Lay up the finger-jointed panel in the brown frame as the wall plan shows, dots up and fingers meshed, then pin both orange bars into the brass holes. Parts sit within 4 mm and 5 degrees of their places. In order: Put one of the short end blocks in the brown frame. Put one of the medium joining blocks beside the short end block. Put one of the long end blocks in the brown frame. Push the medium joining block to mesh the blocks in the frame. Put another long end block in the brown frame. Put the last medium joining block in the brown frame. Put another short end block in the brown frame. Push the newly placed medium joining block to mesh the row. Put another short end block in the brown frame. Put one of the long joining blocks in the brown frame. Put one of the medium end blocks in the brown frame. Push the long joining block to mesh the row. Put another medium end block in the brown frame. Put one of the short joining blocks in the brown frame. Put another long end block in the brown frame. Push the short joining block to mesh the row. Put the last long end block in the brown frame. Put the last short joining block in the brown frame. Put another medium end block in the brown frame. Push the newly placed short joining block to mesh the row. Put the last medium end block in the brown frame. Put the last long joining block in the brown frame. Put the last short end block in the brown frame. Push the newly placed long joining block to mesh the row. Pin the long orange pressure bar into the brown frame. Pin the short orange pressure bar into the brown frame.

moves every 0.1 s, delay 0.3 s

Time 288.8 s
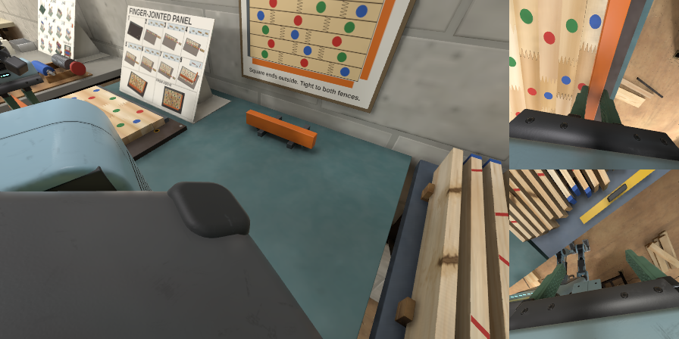C544 R578526188500600500555500416110e555489117 L360578374501600500441500420023e374546301 E557544

hold
hold
hold
hold
L503507505
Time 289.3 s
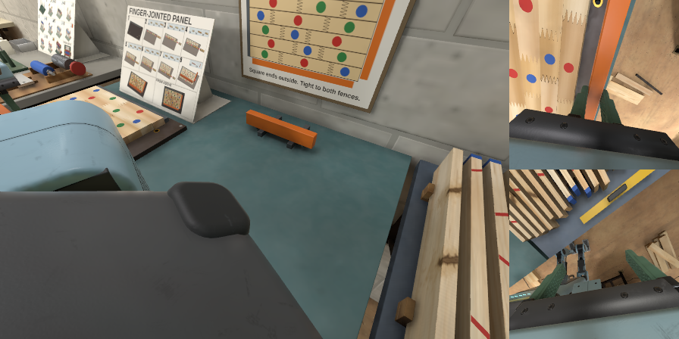C544 R578526188500600500555500416110e554489117 L352579373500600500441500419023e374545301 E557544

L504515510500501500500
L504518510
L503516507
L504510506
L505503506
L505499506
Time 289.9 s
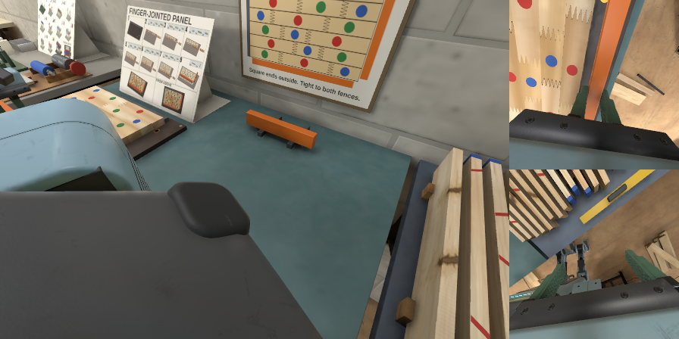C544 R578526188500600500555500416110e554489117 L354585376500600500440500420023e375548304 E557544

L503498504
L501499502
hold
hold
L501498500
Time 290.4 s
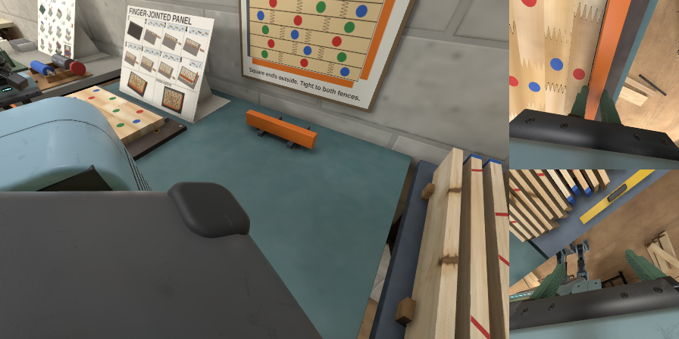C544 R578526188500600500555500416110e554489117 L356587379500600500440500420023e376548306 E557544

hold
L500501499
L499503499
L499504499
L500504500
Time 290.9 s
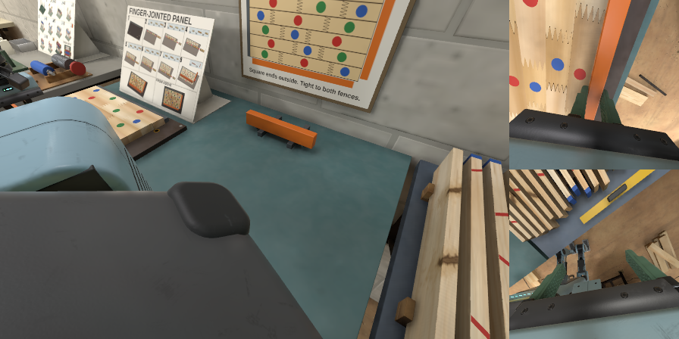C544 R578526188500600500555500416110e554489117 L356588379500600500440500420023e376549306 E557544

L500505500
L500505500
L500504500
L500504500
hold
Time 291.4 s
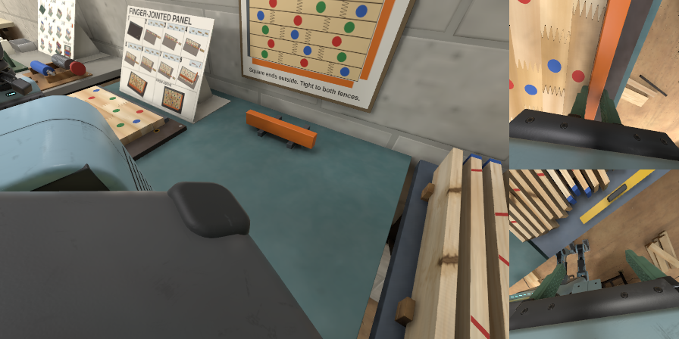C544 R578526188500600500555500416110e554489117 L356591379501600500440500420023e376550305 E557544

hold
L500499500
hold
hold
hold
hold
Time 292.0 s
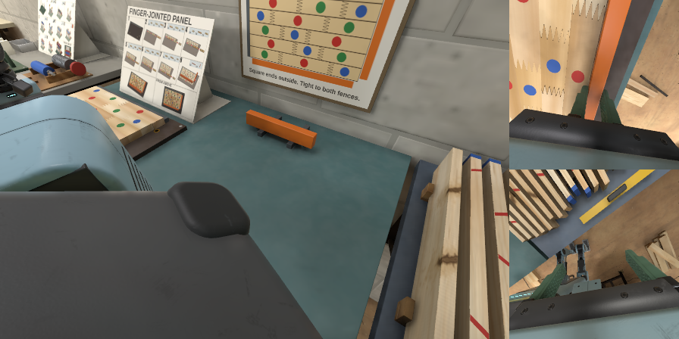C544 R578526188500600500555500416110e554489117 L356591379500600500440500420023e376550305 E557544

hold
L499501500500500501521
L500499500
L502489500
L506479501500500500518
L517474502
L530474502
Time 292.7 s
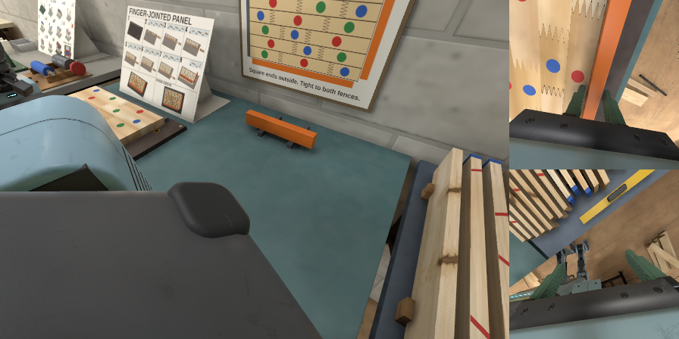C544 R578526188500600500555500416110e554489117 L356590379500600500440500420044e376549305 E557544

L546482503
L559492505
L565498505
L565499505
L566500505
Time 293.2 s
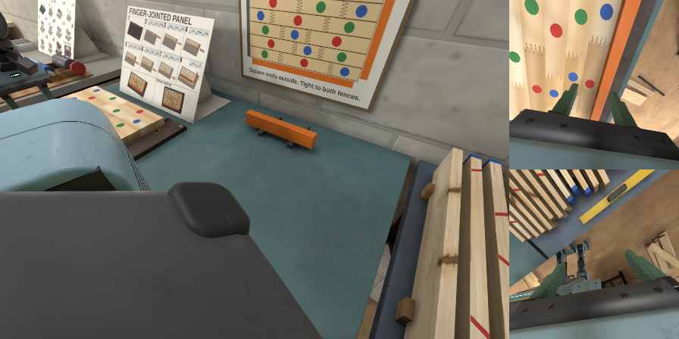C544 R578526188500600500555500416110e554489117 L372578380499600500440500420057e376548306 E557544

L566499505500500498500e509502518
L567499505e512499523
L566499504e515496527
L566499504
L566499504
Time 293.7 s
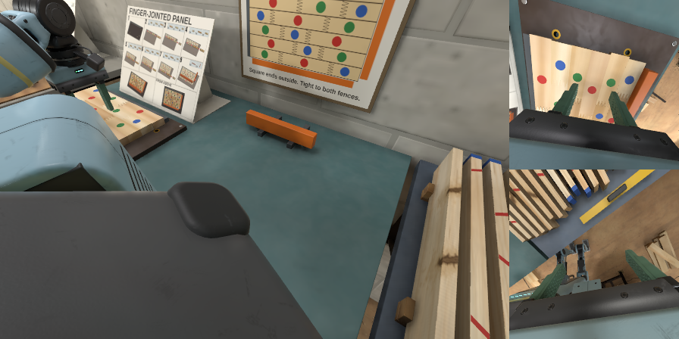C544 R578526188500600500555500416110e554489117 L406577382499600500440500420057e380549315 E557544

L567499504
L566498505
L565498504
L565499504
L566499504
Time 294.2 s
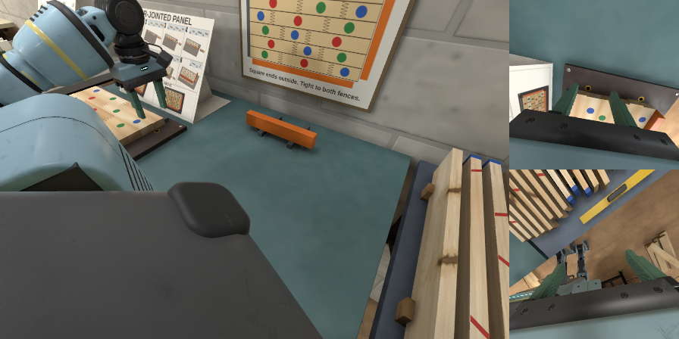C544 R578526188500600500555500416110e554489117 L442577383499600500440500420057e393548332 E557544

L565499504
L566499504500500499500
L566499504
L566498503
L565498503e553485515
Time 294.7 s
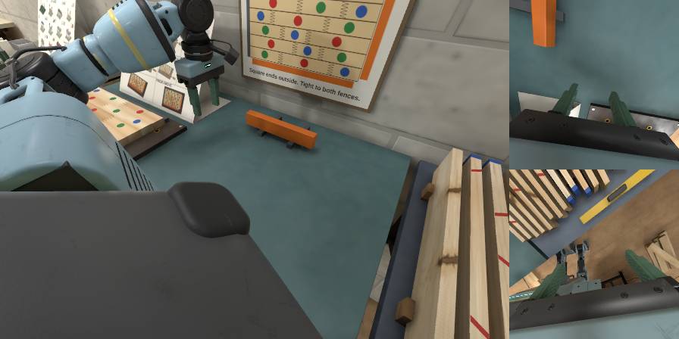C544 R578526188500600500555500416110e554489117 L477576385499600500440499420057e416543349 E557544

L560499503e552483511
L555498504e549487507
L542499503
L526499502
L512500501
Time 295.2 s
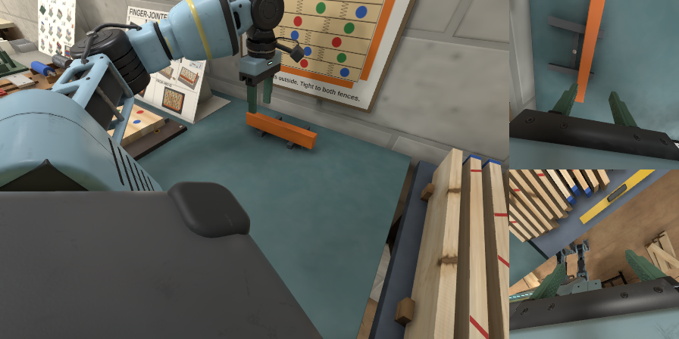C544 R578526188500600500555500416110e554489117 L511574386499600500440499420057e444536357 E557544

hold
hold
hold
hold
L497508496
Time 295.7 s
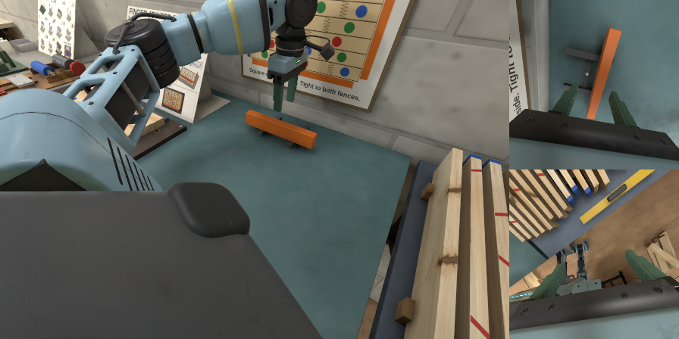C544 R578526188500600500555500416110e554489117 L522574387499600500440500420057e451535357 E557544

L495517493
L495526493
L496530495
L498526497500501500500
L500517499
L500509499
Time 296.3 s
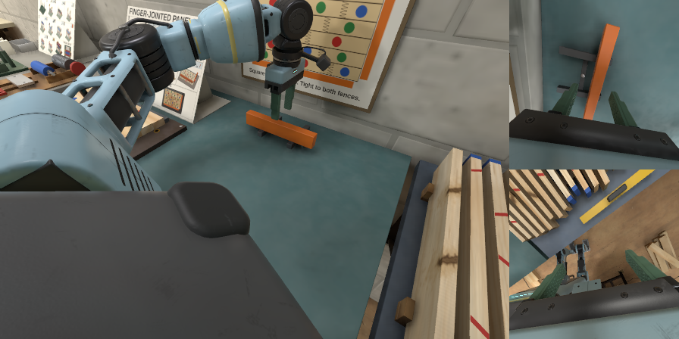C544 R578526188500600500555500416110e555489117 L520582384500600500441500420057e447538358 E557544

hold
hold
L500499500500500500460
L500500500500500500460
L500500500500500500460
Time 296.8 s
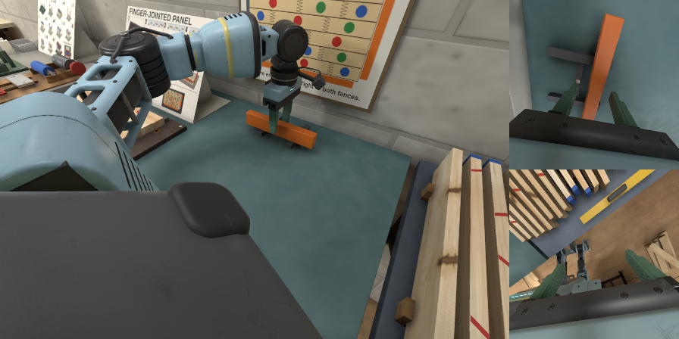C544 R578526188500600500555500416110e554489117 L520589384500600500440500420057e446539358 E557544

hold
hold
hold
hold
hold
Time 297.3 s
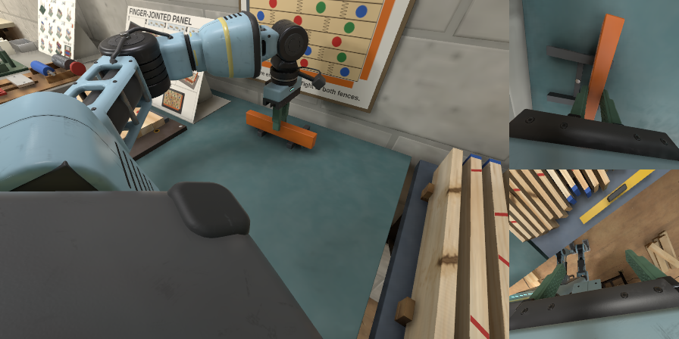C544 R578526188500600500555500416110e554489117 L520589384500600500440500420023e446539358 E557544

L500489500
L499477500500499500500
L493466499500496499500
L482464497500492500500
L467474495499485500500
L455488494499480500500
L448498493500477500500
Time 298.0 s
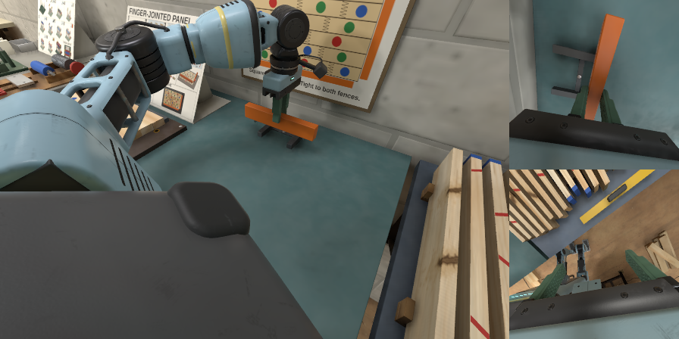C544 R578526188500600500555500416110e554489117 L517579383500600500443500418023e443536357 E557544

L445502492500476500500
L445503491499475500500
L446503492499475501500
L445503492500475501500
L445502492500476500500e460519476
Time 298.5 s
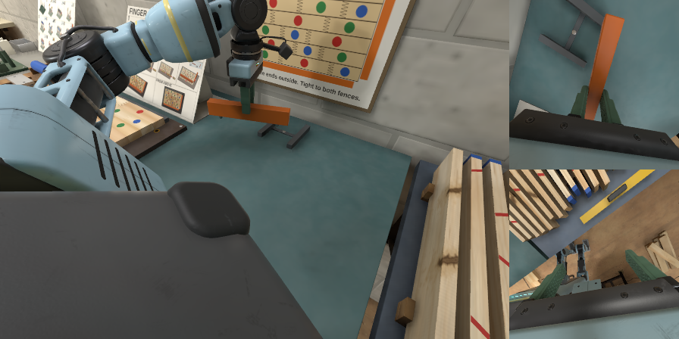C544 R578526188500600500555500416110e555489117 L492575380500600500479500402023e419541351 E557544

L445502492499476500500e461517473
L445503492499475501500
L445503492500475501500e468514470
L445502492500476500500e467505466
L444502492500476500500e466494462
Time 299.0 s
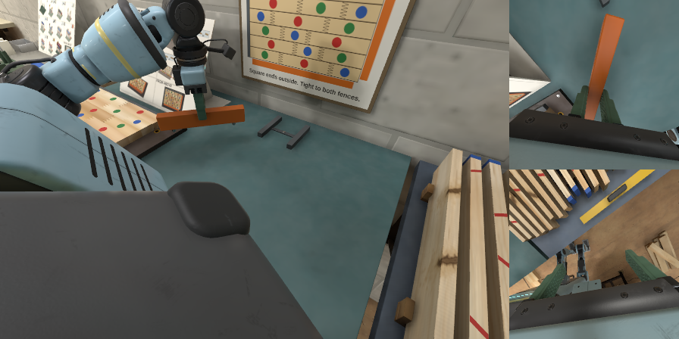C544 R578526188500600500554500416110e555489117 L462576376500600500526499403023e398551337 E557544

L445501492500476501500e469493462
L448500493500477501500e477499466
L454501494500479500500e482504470
L466501495500485500500e488503479
L477500496500490501500
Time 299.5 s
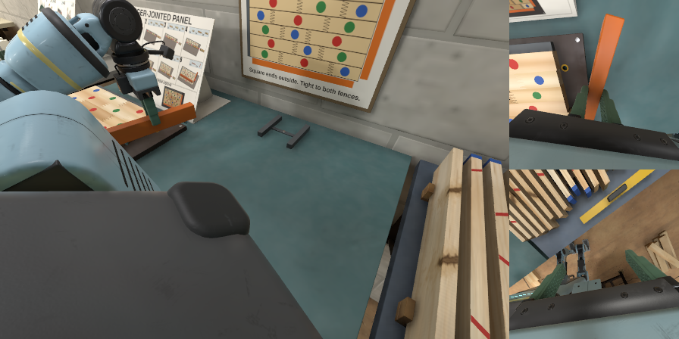C544 R578526188500600500555500416110e554489117 L432578372500600500566500425023e382552318 E557544

L489500498500495501500
hold
hold
hold
hold
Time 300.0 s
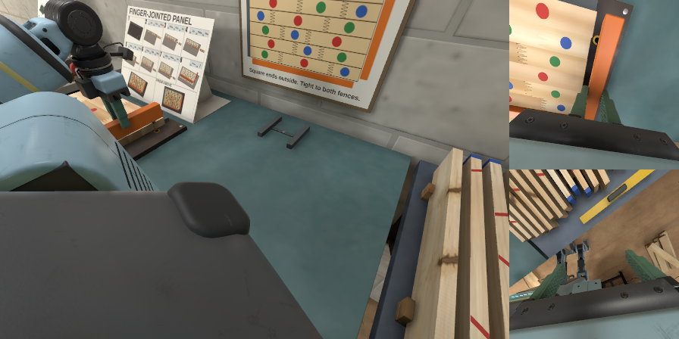C544 R578526188500600500555500416110e554489117 L419579370500600500580500440023e378553311 E557544

L502508502
L503516504
L501518504
L498514503
L496508503
L494502504
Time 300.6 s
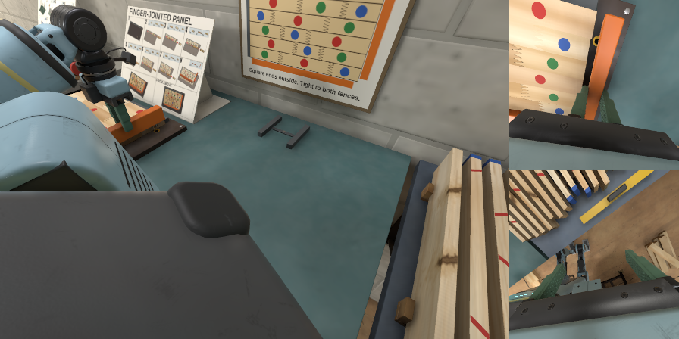C544 R578526188500600500555500416110e554489117 L420584372500600499580500440023e378554311 E557544

L494499503
L496499503
hold
L499499500
L499499500
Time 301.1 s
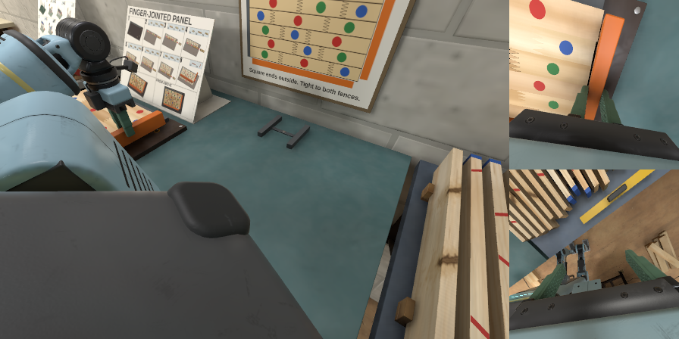C544 R578526188500600500555500416110e554489117 L418587373500600499580499440023e378554310 E557544

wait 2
L500500500
L500502500
L500504500
L500504499
L500505499
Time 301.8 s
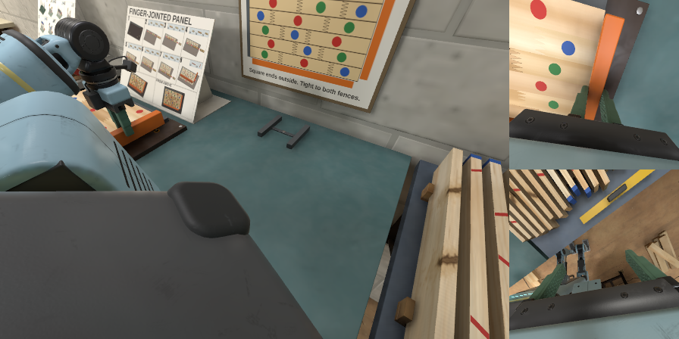C544 R578526188500600500555500416110e554489117 L417587374500600499580499440023e378554310 E557544

L500506499
L499506499
L499505499500500500500
L499505499
hold
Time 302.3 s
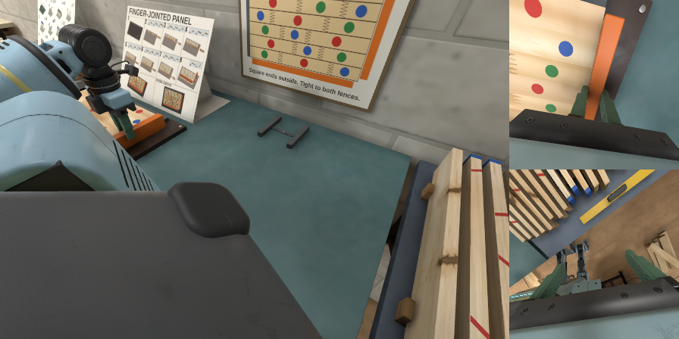C544 R578526188500600500555500416110e554489117 L418590374501600500580500440023e378555309 E557544

hold
L500500500500500500500
hold
hold
hold
L500499500
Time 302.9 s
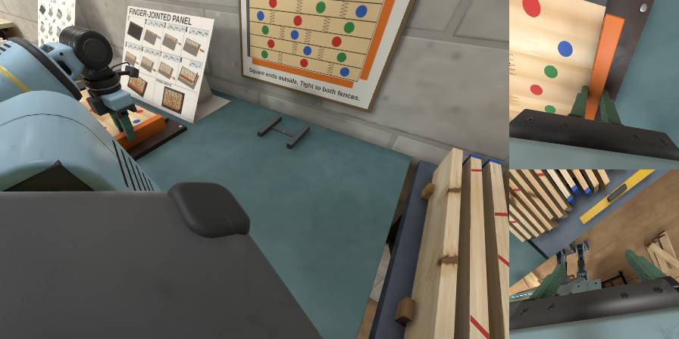C544 R578526188500600500555500416110e554489117 L418590374500600500580500440023e378555309 E557544

hold
hold
hold
L500499500500500500521
L500500500
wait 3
L500495500
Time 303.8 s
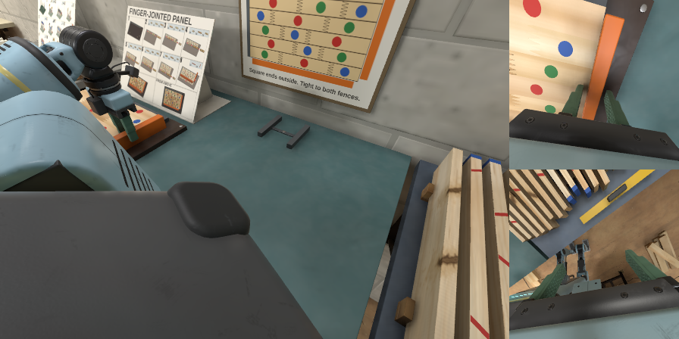C544 R578526188500600500555500416110e554489117 L418590374500600500580500440044e378555309 E557544

L500488499
L499475499
Re500500500 L499459500500500500540e502483508
L500451501500500500540e504476511
L500449501500500500540e505471511
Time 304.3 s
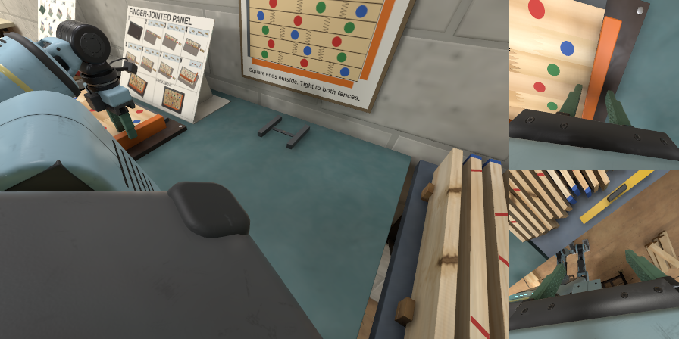C544 R578526188500600500555500416110e554489117 L417584374500600500580500440044e378554310 E557544

L499458501500500500540e504470507
L499471501500500500537e502474502
L499484501e501483500
L499494501
hold
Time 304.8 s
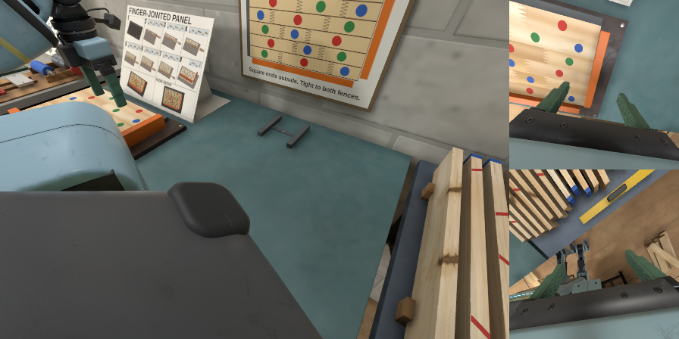C544 R578526188500600500555500416110e554489117 L417562374501600500580499440102e380540314 E557544

hold
hold
hold
hold
hold
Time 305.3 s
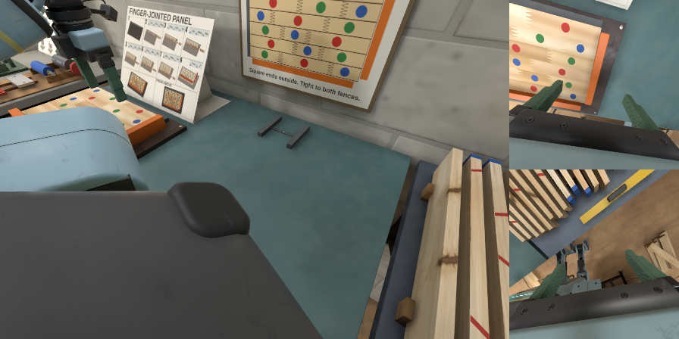C544 R578526188500600500555500416110e554489117 L417560374501600500580499440110e380539314 E557544

hold
hold
hold
hold
hold
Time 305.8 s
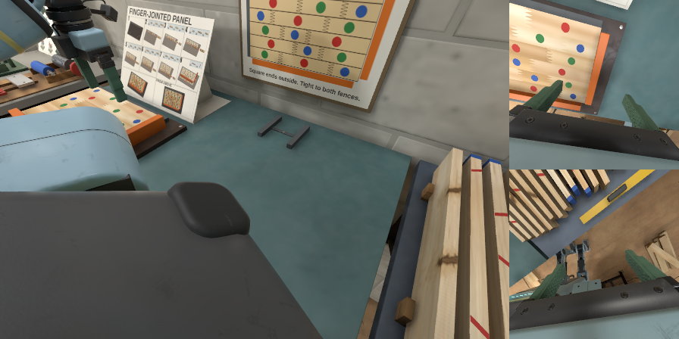C544 R578526188500600500555500416110e554489117 L417560374501600500580500440110e380539314 E557544

done
